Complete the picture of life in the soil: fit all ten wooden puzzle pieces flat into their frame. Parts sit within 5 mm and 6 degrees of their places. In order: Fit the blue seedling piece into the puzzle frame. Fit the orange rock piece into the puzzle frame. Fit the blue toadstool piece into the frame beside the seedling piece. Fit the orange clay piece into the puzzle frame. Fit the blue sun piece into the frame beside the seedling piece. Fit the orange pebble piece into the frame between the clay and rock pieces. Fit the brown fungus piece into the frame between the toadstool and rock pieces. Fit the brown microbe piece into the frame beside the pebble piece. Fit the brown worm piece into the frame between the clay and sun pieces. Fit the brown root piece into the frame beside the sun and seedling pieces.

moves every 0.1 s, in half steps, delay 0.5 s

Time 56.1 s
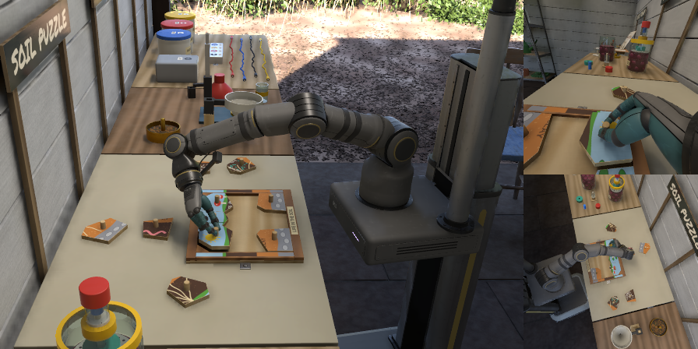C527 R480681531561577482472500404002t513530604i513550605m506538553e531621560

hold
R500500500
R500502502498500499500
R503506503498502499500
R503510503
R502512501
R498514500
R496514501
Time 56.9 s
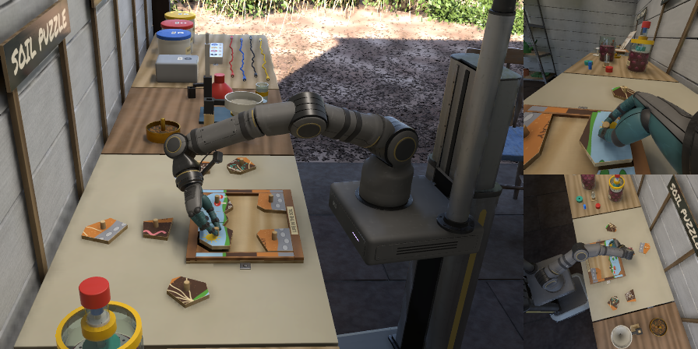C527 R481681531561577482472500404002t513530604i513550605m506538553e531621560

R492512500
R492508500t500505499i501494499
R492506500t500502500i500498500
Rt500499500i500501500
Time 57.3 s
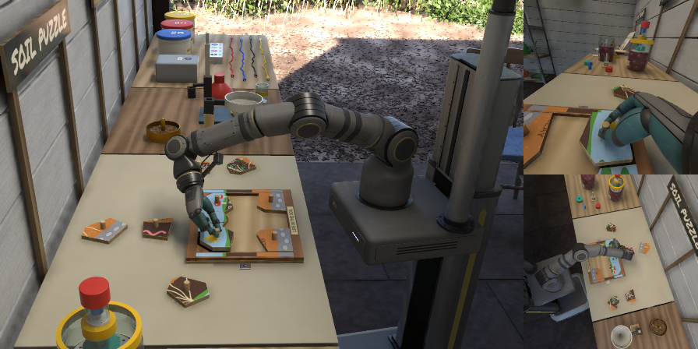C527 R481682532561577481471499404002t513530604i513550605m506538553e531621560

R496502501t500499500
Rt500498499i500502499
Rt500498500i500502500
Rt500494500i500506500m500500501
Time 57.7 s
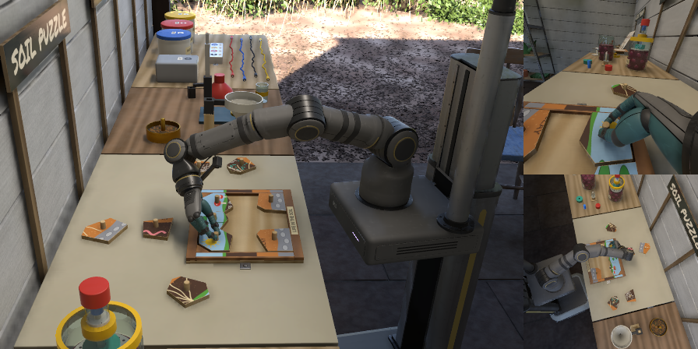C527 R480684531561577481471499404002t513530604i514550605m506538553e530623561

Rt500494500m500499505
Rt500495500i499504500m500498506
R500496500t500497500i499502500m500499506
R500486500m500500505
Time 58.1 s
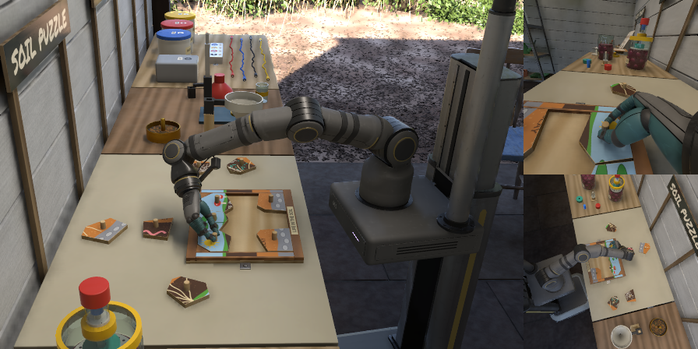C527 R480685531561577481471499404005t513528604i513552605m506538553e529624561

R499474502500502500500
R487458507500512500500
R471446517500526498500
R447448529500548498500t500499500
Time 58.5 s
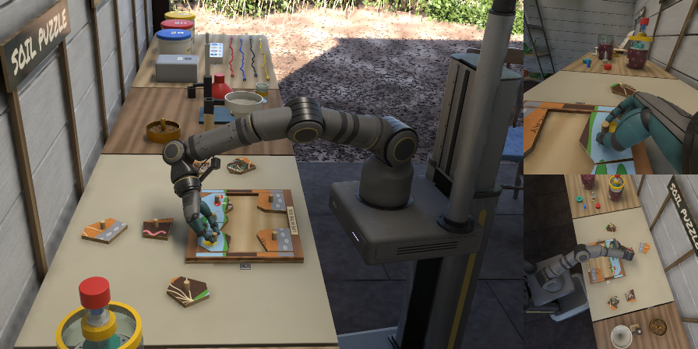C527 R479685531561577481471499404012t513522604i513557605m506536557e529624561

R424456541497568497500
R407470549497586497500e509470518
R396482554497596497500
R392488557497602497500
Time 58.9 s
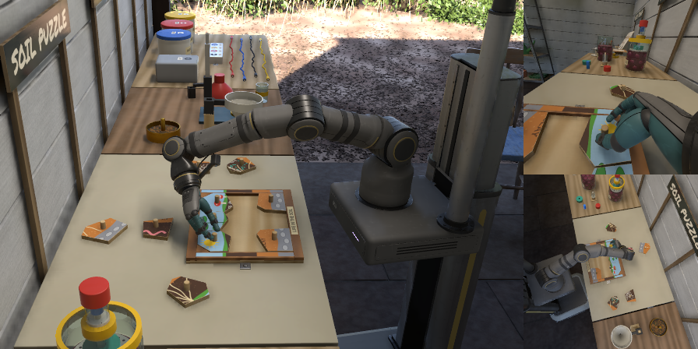C527 R479682531561577480469499405014t513521604i513558605m506536562e530622561

R390494558495604497500
R390496558496604499500
R390500556496604499500e515484484
R391502553496604499500e513492476
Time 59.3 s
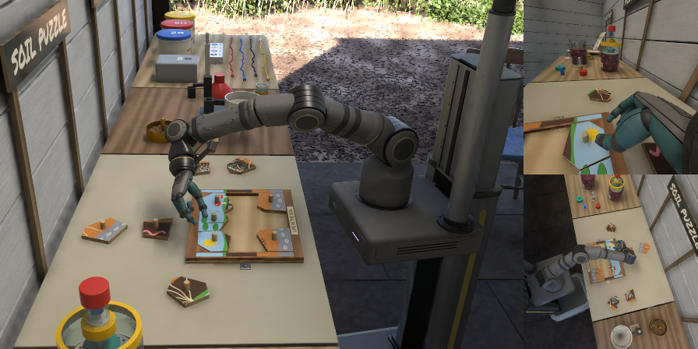C527 R469675536553576462442499419015t513520604i513558605m506536562e531617565

R393506551496604499500e509502469
R398510547496600501500
R408512543496592501500
R424512533499578502500
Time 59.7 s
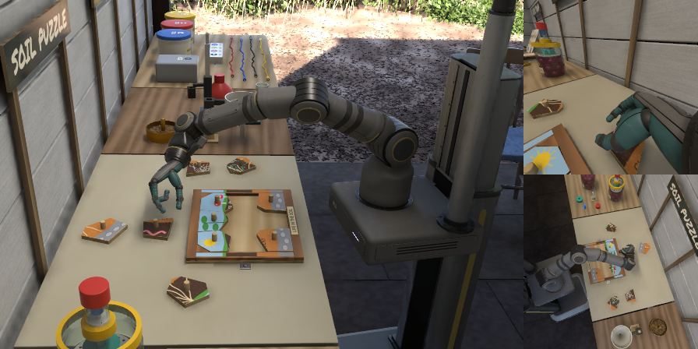C527 R451674543527574438408500460015t513520604i513558605m506536562e533613566

R439514527499562502500
R459516516499542502500
R474518511500526502500
R487514505
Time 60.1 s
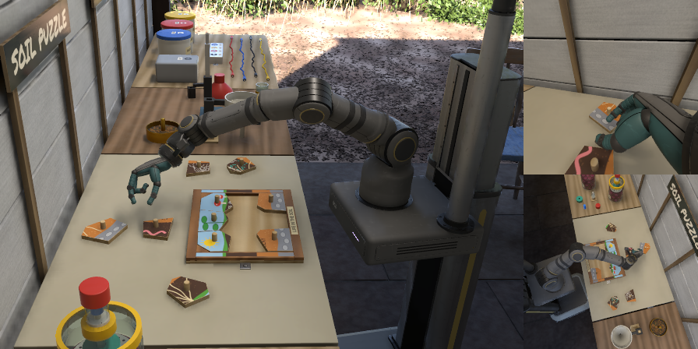C527 R433674551491572432401501514015t513520604i513558605m506536562e534613563

hold
R498504500
hold
hold
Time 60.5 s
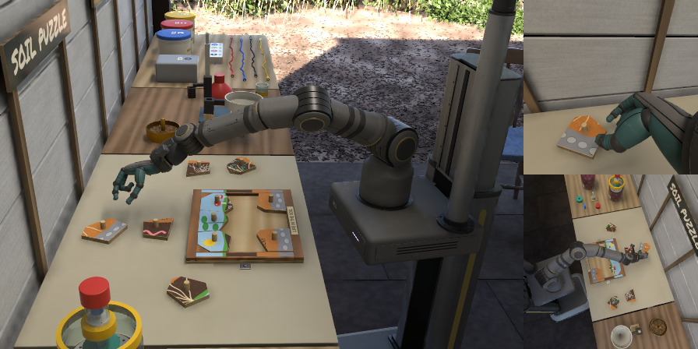C527 R422676556467571438412501548015t513520604i513558605m506536562e533617559

hold
hold
R490510484
R477522466
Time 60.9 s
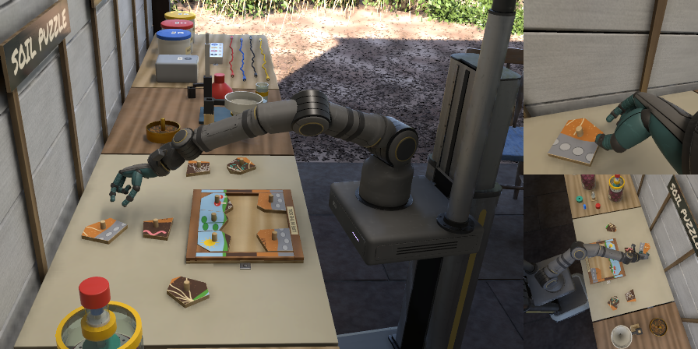C527 R420678557463571441415500553015t513520604i513558605m506536562e533618558

R467534448
R461538442
R464534447
R474526459t500502500i500498500m499500501
R484518475t500504500i500496500
R493514487t500504500
